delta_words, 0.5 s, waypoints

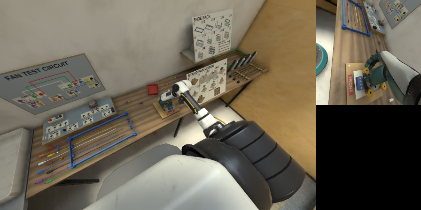R 58 656 455, 1 100 -1, -100 1 10, 22, tips 15 29 124, 24 66 125, 6 66 125, -10 41 57, -22 41 51. Base. Head -29 55. Camera 1553, 0 82 57, 100 0 0

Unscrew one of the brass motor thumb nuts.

R left 2 down 2 near 2 tipaway 1 cw 59 open 2t500498500i500500500m500501500r500499506l501498507 B500500500
